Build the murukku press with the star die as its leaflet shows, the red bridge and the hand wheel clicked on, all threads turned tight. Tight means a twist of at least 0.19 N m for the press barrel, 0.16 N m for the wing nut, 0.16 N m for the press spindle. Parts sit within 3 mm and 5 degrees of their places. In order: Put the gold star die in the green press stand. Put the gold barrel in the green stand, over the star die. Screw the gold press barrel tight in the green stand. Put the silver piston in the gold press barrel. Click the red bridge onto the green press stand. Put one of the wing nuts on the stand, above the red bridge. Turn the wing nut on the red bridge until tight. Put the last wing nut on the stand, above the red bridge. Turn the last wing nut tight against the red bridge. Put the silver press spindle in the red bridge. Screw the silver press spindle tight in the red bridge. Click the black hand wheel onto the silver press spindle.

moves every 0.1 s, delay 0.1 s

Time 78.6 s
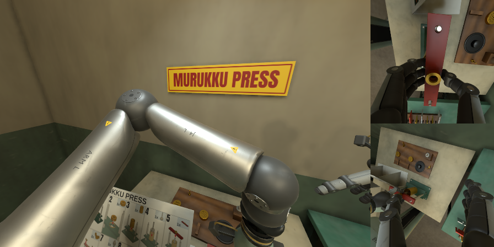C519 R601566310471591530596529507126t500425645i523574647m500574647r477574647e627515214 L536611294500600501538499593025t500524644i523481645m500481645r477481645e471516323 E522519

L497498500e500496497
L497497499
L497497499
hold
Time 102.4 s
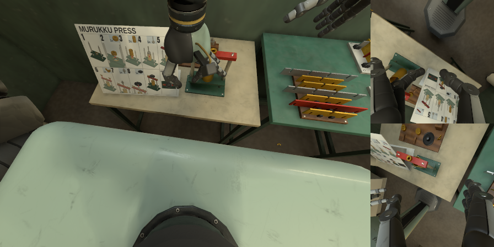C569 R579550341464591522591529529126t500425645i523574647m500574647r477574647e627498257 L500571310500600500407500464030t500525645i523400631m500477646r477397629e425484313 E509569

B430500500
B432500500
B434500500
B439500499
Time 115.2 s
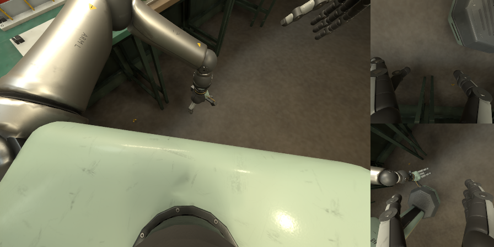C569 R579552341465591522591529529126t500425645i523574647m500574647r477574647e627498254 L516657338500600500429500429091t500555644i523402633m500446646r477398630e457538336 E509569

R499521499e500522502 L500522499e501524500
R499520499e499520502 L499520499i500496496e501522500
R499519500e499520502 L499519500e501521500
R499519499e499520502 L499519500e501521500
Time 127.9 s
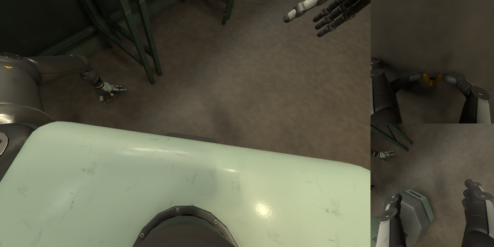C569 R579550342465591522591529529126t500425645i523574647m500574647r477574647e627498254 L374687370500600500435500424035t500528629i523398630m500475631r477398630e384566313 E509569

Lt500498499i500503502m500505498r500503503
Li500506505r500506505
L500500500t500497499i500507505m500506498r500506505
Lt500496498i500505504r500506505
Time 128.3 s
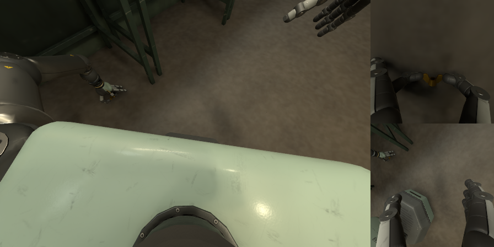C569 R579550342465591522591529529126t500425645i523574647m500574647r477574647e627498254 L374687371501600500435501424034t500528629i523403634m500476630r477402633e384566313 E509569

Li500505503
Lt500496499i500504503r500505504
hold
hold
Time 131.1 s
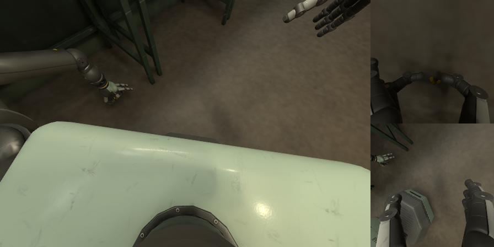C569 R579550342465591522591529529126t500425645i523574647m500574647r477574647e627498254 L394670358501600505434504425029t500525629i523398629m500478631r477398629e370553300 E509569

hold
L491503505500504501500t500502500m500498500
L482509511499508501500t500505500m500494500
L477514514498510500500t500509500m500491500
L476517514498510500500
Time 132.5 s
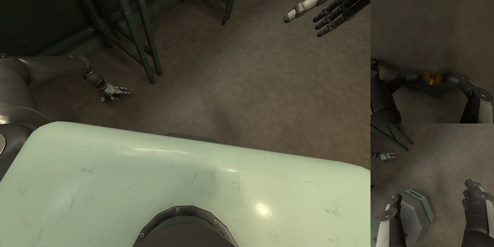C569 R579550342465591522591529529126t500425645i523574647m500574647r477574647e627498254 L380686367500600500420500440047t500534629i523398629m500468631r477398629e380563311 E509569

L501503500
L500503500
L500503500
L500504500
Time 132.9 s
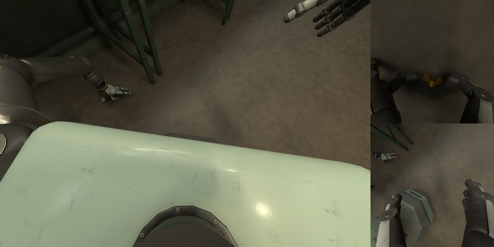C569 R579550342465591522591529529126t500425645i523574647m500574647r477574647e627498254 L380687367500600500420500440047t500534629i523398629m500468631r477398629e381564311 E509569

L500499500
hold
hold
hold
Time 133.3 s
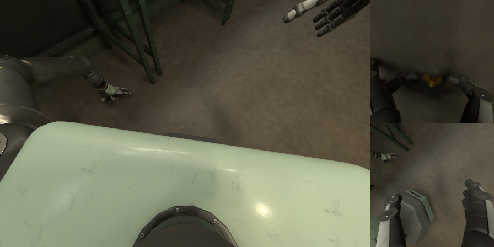C569 R579550342465591522591529529126t500425645i523574647m500574647r477574647e627498254 L380687367500600500420500440047t500534629i523398629m500468630r477398629e381564311 E509569

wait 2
L499498500500505500500
L498498500500509500500m500499501
L498498501501510500500
L499499501501510500500
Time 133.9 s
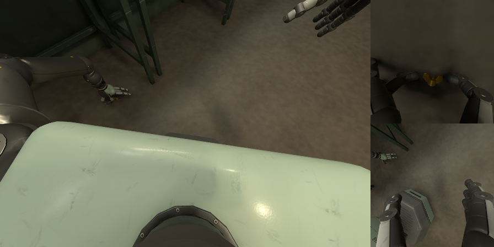C569 R579550342465591522591529529126t500425645i523574647m500574647r477574647e627498254 L379687367500600500415500447048t500534629i523398629m500468631r477398629e381563311 E509569

L499499500500507500500
Lm500501499
L500499500
hold
Lt500499500m500502500
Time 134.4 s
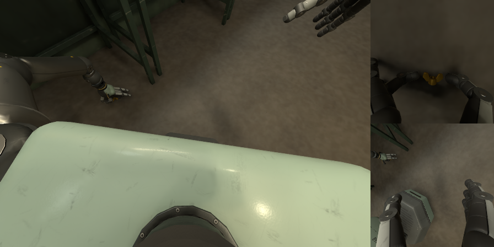C569 R579550342465591522591529529126t500425645i523574647m500574647r477574647e627498254 L379687367500600500411500454047t500534629i523398629m500468630r477398629e381563311 E509569

Lt500496500m500505500
Lt500492500m500508500
Lt500490500m500510500
Lt500494499m500505500
Lt500500499m500501499
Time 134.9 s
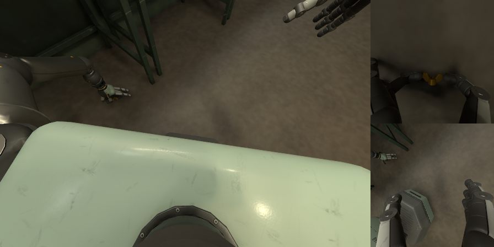C569 R579550342465591522591529529126t500425645i523574647m500574647r477574647e627498254 L379687367500600500411500454035t500528629i523398629m500475631r477398629e381563311 E509569

L500500500t500499498i500501502m500505497r500503503
Li500504503m500506497r500506505
Lt500497499i500506505r500506505
L500500500i500506505m500505499r500506505
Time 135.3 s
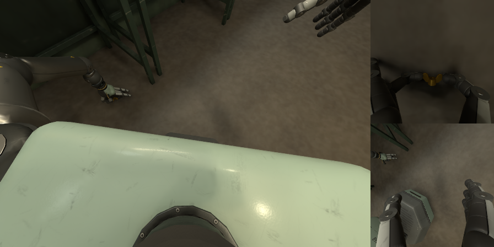C569 R579550342465591522591529529126t500425645i523574647m500574647r477574647e627498254 L379687367500600500411500454035t500528629i523399630m500475630r477400631e381563311 E509569

Li500506505r500506505
Li500506505r500506505
Li500506505r500506505
hold
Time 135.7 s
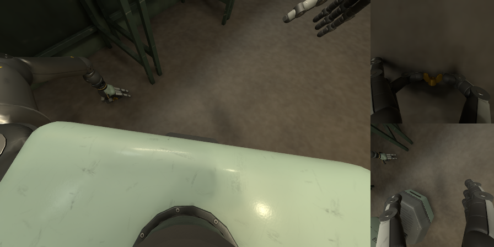C569 R579550342465591522591529529126t500425645i523574647m500574647r477574647e627498254 L379687367501600501411501454034t500528629i523403634m500476630r477403634e381563311 E509569

Lt500496499i500507505
Li500505504m500505498
hold
hold
L499497499
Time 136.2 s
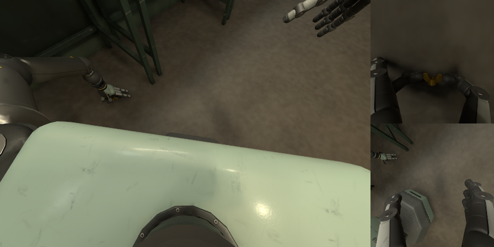C569 R579550342465591522591529529126t500425645i523574647m500574647r477574647e627498254 L379687367501600501411502454034t500528629i523404635m500476630r477405635e380563311 E509569

L499493499
L499491499
L501490500499498500500
L503490499497491496500t500498499i500500499m500503499r500500499
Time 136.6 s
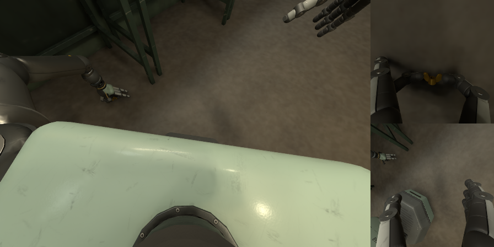C569 R579550342465591522591529529126t500425645i523574647m500574647r477574647e627498254 L379685367501600500411501454032t500527629i523408638m500477630r477408638e380562310 E509569

L505492496493483493500i500498498r500498498
L506494493491477490500r500499499
L509494492492474488500i500502501r500502501
L509494490493473486500i500503502
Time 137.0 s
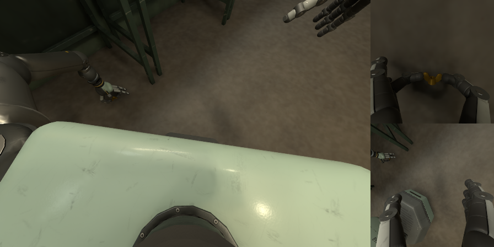C569 R579550342465591522591529529126t500425645i523574647m500574647r477574647e627498254 L381682365511599493424504435032t500527629i523408637m500476630r477408637e381563311 E509569

L509494490494473485500
L509495489495474485500t500498500i500501500r500499500
L509496489497474484500
L508497489499474483500
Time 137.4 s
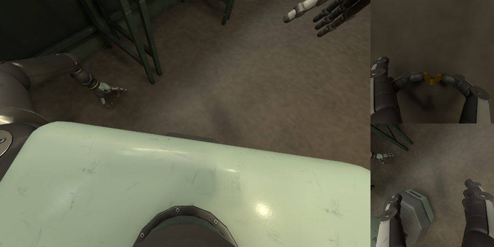C569 R579550342465591522591529529126t500425645i523574647m500574647r477574647e627498254 L386680361534594493457509410032t500527629i523410639m500476630r477410639e377566307 E509569

L508497489501474482500i500499499r500499499
L508497489503475481500r500498498
L508498489505477480500t500498499i500499500r500499499
L510499488507482478500t500497499i500501501m500505499r500502501
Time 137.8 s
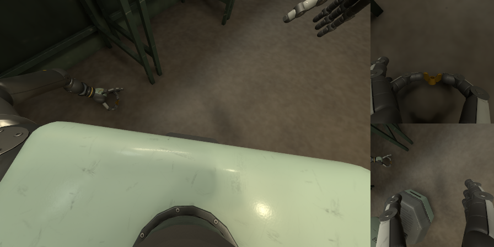C569 R579550342465591522591529529126t500425645i523574647m500574647r477574647e627498254 L390679357557582510498514401032t500527629i523410638m500476630r477408638e367568292 E509569

L512500486508487477500i500503502r500505503
L515503484509493476500i500505503m500506498r500505503
L517506482510498477500t500496499i500505503r500506503
L519509482508500483500i500505503r500505503
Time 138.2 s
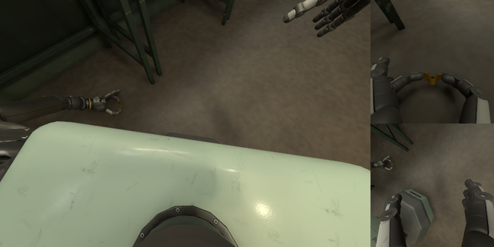C569 R579550342465591522591529529126t500425645i523574647m500574647r477574647e627498254 L396679352576557530523520405032t500527629i523412640m500477631r477411639e364575279 E509569

L517508485505500489500r500504502
L510504492m500505498
Lt500497499i500498499m500504499r500499499
Li500496498r500496498
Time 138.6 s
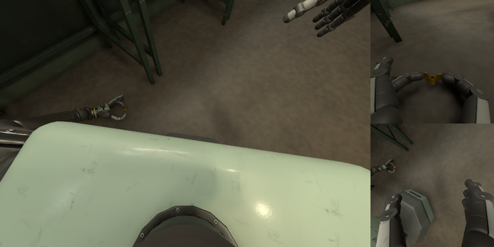C569 R579550342465591522591529529126t500425645i523574647m500574647r477574647e627498254 L402681346585540534527522406032t500527629i523417642m500477631r477417642e367585275 E509569

Li500495497r500495497
Lt500498499i500496497m500504498r500495498
L500501500
L500504500
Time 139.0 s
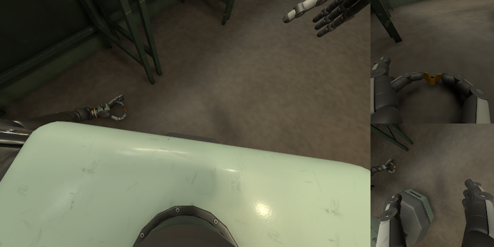C569 R579550342465591522591529529126t500425645i523574647m500574647r477574647e627498254 L402681346585540534527522406032t500527629i523412640m500476631r477412640e367585275 E509569

L501505499i500498499r500499499
L501505499r500498498
L499499500
L499497500r500500499
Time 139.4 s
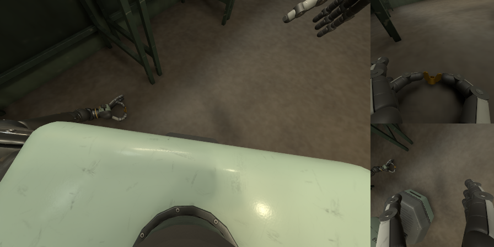C569 R579550342465591522591529529126t500425645i523574647m500574647r477574647e627498254 L402683346585539534527522406032t500527629i523410638m500476631r477410639e368587275 E509569

hold
hold
hold
hold
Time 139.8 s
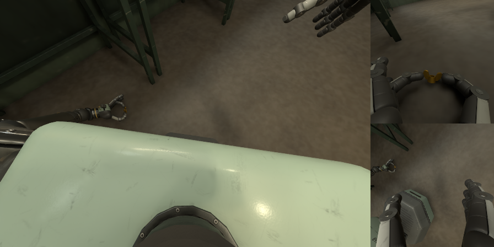C569 R579550342465591522591529529126t500425645i523574647m500574647r477574647e627498254 L402683346585540534527522406032t500527629i523409638m500476630r477410638e368586275 E509569

L499499499
L498500498
L497500498
L497500499
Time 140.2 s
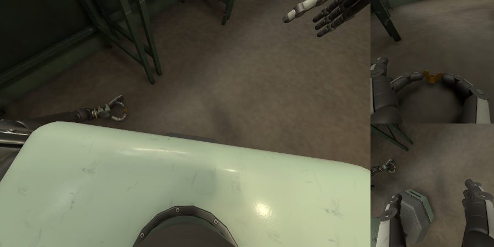C569 R579550342465591522591529529126t500425645i523574647m500574647r477574647e627498254 L402683345585540534527522406032t500527629i523409638m500476630r477410638e368586275 E509569

L497499499
L497499499
L497499499
hold
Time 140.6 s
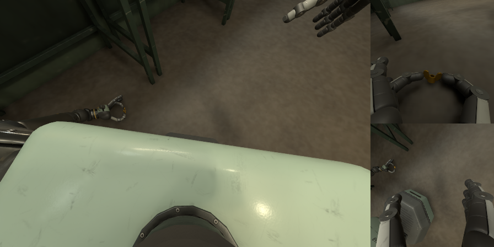C569 R579550342465591522591529529126t500425645i523574647m500574647r477574647e627498254 L400683345585540534527522406032t500527629i523409638m500477630r477410638e368586275 E509569

L499499500
hold
hold
hold
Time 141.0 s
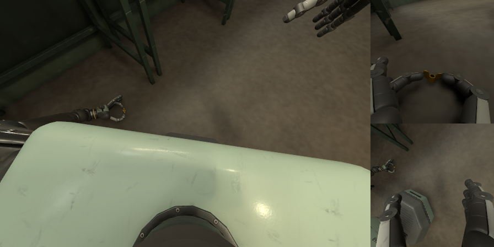C569 R579550342465591522591529529126t500425645i523574647m500574647r477574647e627498254 L400683345585540534527522406032t500527629i523409638m500477630r477410638e368586275 E509569

Lt500499499m500502499
Lt500501500m500501500
Lm500499500
Lt500501500
Lt500502500m500498500
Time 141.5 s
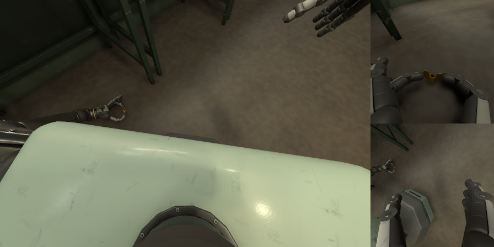C569 R579550342465591522591529529126t500425645i523574647m500574647r477574647e627498254 L400683345585540534527522406032t500527629i523409638m500477630r477410638e368586275 E509569

Lt500504500i500495496m500495500r500495497
Lt500505500i500492494m500494500r500491494
Li500492494m500495500r500491494
Li500493495r500494495
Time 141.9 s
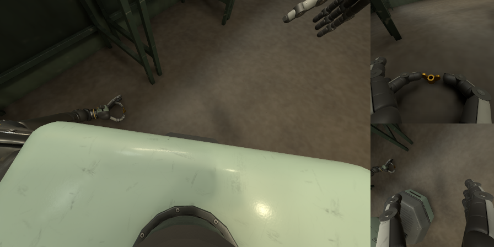C569 R579550342465591522591529529126t500425645i523574647m500574647r477574647e627498254 L400683345585540534527522406040t500530629i523406635m500472631r477405635e368586275 E509569

Lr500496497
Li500497498r500497498
hold
L497494498t500502501i500499499m500498501
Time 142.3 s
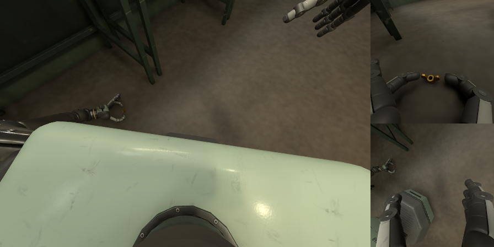C569 R579550342465591522591529529126t500425645i523574647m500574647r477574647e627498254 L400683345585540534527522406045t500532629i523398630m500470631r477398629e368586275 E509569

L491484495
L486475494t500502501m500498501
L484472493i500498498
L487477494i500497497
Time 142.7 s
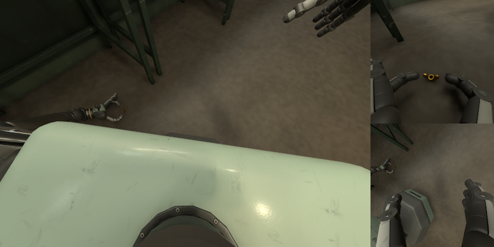C569 R579550342465591522591529529126t500425645i523574647m500574647r477574647e627498254 L397677343585540534527522406048t500534630i523400631m500468631r477398630e364581272 E509569

L493488497
hold
hold
hold
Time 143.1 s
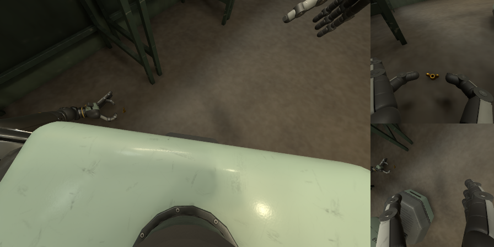C569 R579550342465591522591529529126t500425645i523574647m500574647r477574647e627498254 L393672342585540534527522406049t500535630i523400631m500467632r477398630e362576270 E509569

Lt500502502m500498502
Lt500510510m500489509
Lt500521515m500474515
Lt500533512m500468512
Lt500530506m500473505
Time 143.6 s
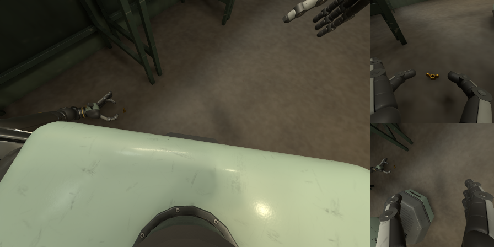C569 R579550342465591522591529529126t500425645i523574647m500574647r477574647e627498254 L393672342585540534527522406072t500544639i523400631m500455642r477398630e362576271 E509569

Lt500521500m500484500
Lt500510499
hold
hold
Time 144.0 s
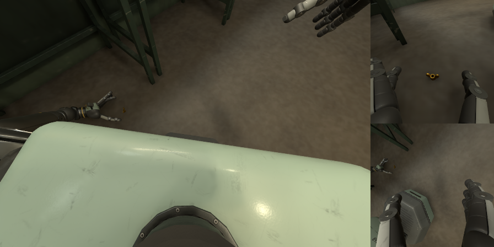C569 R579550342465591522591529529126t500425645i523574647m500574647r477574647e627498254 L393672342585540534527522406126t500575645i523400631m500426646r477398630e362576271 E509569

L501496502503503507500t500496500i500498498m500505500
L501494504507506515500t500492500m500508500
L500492505511510522500t500490500m500510500
L501494503513514524500t500490499m500510500
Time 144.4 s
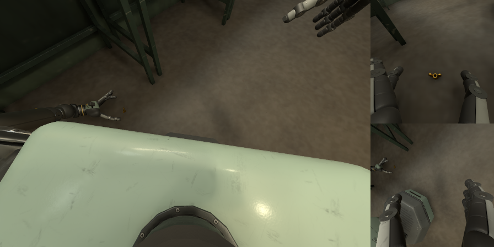C569 R579550342465591522591529529126t500425645i523574647m500574647r477574647e627498254 L393671343581549532518532407119t500570646i523400632m500433647r477398630e360571272 E509569

L501494503514517525500t500491499m500510500
L502495502513518524500t500493499m500511500
L502494503513520524500t500494500m500511500
L502495503511521523500t500494500m500511500
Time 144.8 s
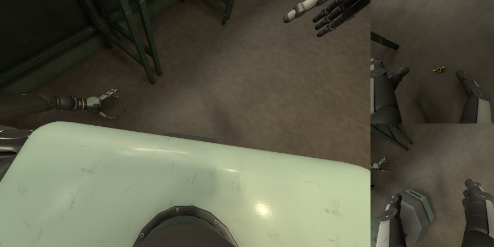C569 R579550342465591522591529529126t500425645i523574647m500574647r477574647e627498254 L394669344566570526480551416096t500560645i523400632m500446647r477398630e358559272 E509569

L502495503510522522500t500493500m500511500
L503496502509523521500t500492500m500512500
L503496503507524521500t500491500m500512500
L503497503505525521500t500491500m500512500
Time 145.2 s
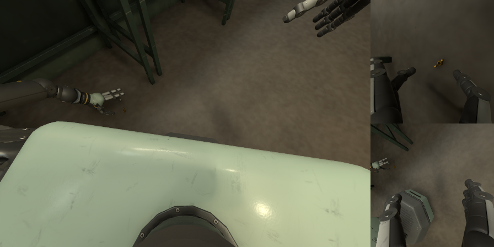C569 R579550342465591522591529529126t500425645i523574647m500574647r477574647e627498254 L394668345548586519438548438075t500553645i523400632m500459647r477398630e357555273 E509569

L504497503504526520500t500491500m500512500
L505497503502526520500t500491500m500512500
L506497505500526520500t500491500m500512500
L507498505498524519500t500491500m500512500
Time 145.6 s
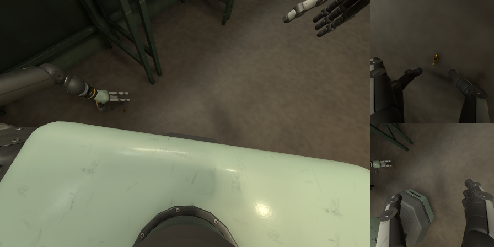C569 R579550342465591522591529529126t500425645i523574647m500574647r477574647e627498254 L395667346526596509408527471051t500543645i523400632m500474647r477398630e359558277 E509569

L506499504497515515500t500490500m500505500
L506500504496506511500t500489500m500505500
L504500504497501506500t500488500
L503500503t500488500
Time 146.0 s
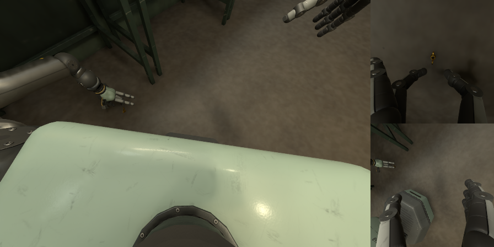C569 R579550342465591522591529529126t500425645i523574647m500574647r477574647e627498254 L397667348507600501401507490032t500532645i523400632m500482647r477398630e363564286 E509569

L502500502t500488500
L502500501t500497499i500498498m500506498
L502499501t500499500i500497497m500501500
Lt500497500
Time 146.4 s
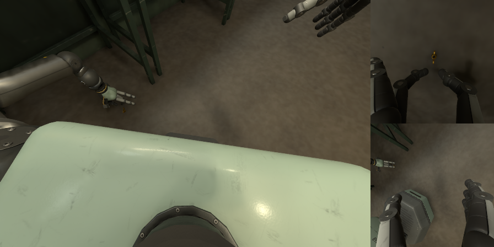C569 R579550342465591522591529529126t500425645i523574647m500574647r477574647e627498254 L398668349507600501401507489018t500522645i523401632m500486646r477398630e365566288 E509569

Lt500497500i500497497m500501500
Lt500494498i500499499m500507497r500502502
Lt500498500i500496497m500499500r500499499
Lt500498500i500497498
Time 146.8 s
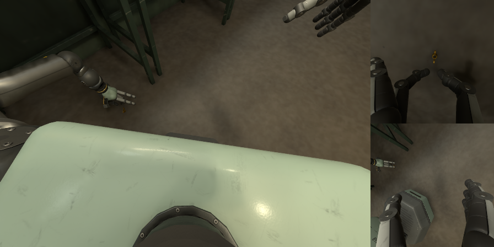C569 R579550342465591522591529529126t500425645i523574647m500574647r477574647e627498254 L398668349507600501401507489012t500518644i523402633m500489645r477399631e365566288 E509569

L500501500t500500501i500496496
L500509499
L500518499i500497497e503504504
L500523499
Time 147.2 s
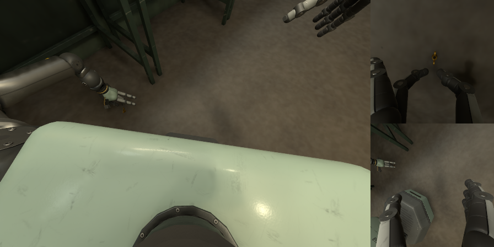C569 R579550342465591522591529529126t500425645i523574647m500574647r477574647e627498254 L398670349507600501401507489015t500518645i523401632m500485646r477399630e365567288 E509569

L500523499501501500500
L500521499
L500515500
L500507500
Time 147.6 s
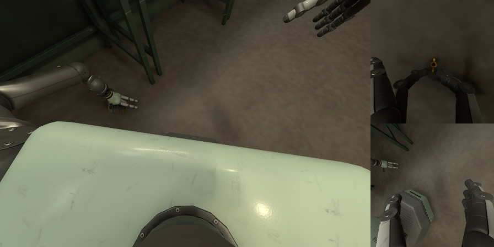C569 R579550342465591522591529529126t500425645i523574647m500574647r477574647e627498254 L398680348507600501401507490015t500518645i523400631m500485646r477399630e367570290 E509569

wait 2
Lt500498500i500498498m500501501
Lt500494500m500504501
Lm500505500
Lt500494500m500506500
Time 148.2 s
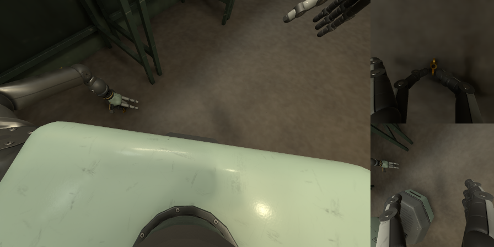C569 R579550342465591522591529529126t500425645i523574647m500574647r477574647e627498254 L398681348507600501401507490013t500516645i523400632m500486647r477399630e367571290 E509569

Lt500494500m500506500
Lt500494500m500506500
Lt500494500m500505500
Lt500496498m500507496r500499499
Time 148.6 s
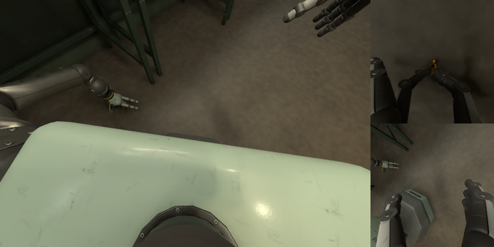C569 R579550342465591522591529529126t500425645i523574647m500574647r477574647e627498254 L398681348507600501401507490001t500510646i523400632m500491648r477399630e367571290 E509569

Lt500493496i500501500m500513493r500502502
Lt500490494i500504503m500518490r500506505
Li500506505m500517492r500508506
Lt500489495i500504503m500517492r500508506
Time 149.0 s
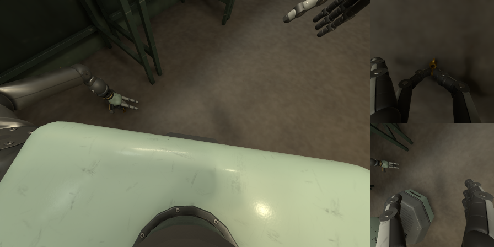C569 R579550342465591522591529529126t500425645i523574647m500574647r477574647e627498254 L398681348507600501401507490000t500509645i523404635m500493647r477401633e367571290 E509569

L500495500i500503502r500507505
L501490500r500507504
L504483498i500503502r500506504
L509477495i500503502r500505503
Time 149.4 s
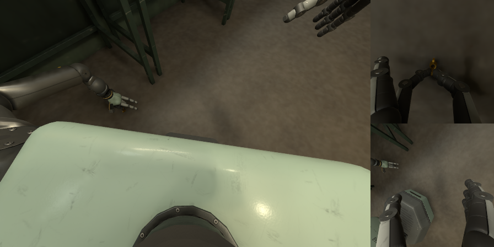C569 R579550342465591522591529529126t500425645i523574647m500574647r477574647e627498254 L398680348507600501401507490000t500509645i523410639m500493647r477411639e367570290 E509569

L522473491501500500500i500503502r500505503
L536474487503500499500
L545478485503500499500
L551482485503501499500
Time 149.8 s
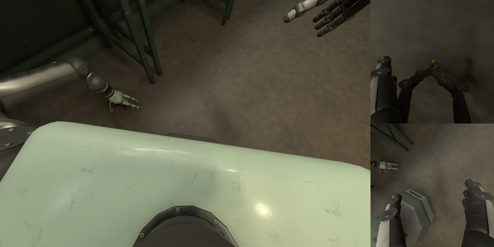C569 R579550342465591522591529529126t500425645i523574647m500574647r477574647e627498254 L407669345507600504401508490000t500509645i523413641m500493647r477417643e364566287 E509569

L555486487504501499500
L554488488504501499500
L554489491504501499500
L555489493504500499500
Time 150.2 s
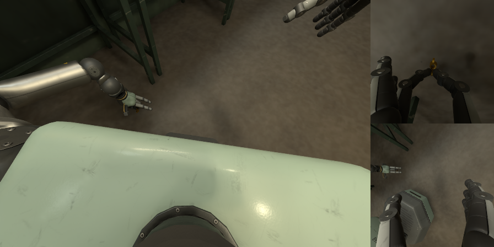C569 R579550342465591522591529529126t500425645i523574647m500574647r477574647e627498254 L430663339508599509401509492000t500509645i523413641m500493647r477417643e367570291 E509569

L557489495505500499500e526514531
L557489497505501499500e530505538
L555488499505501499500e534497542
L555487500505501498500e541491544
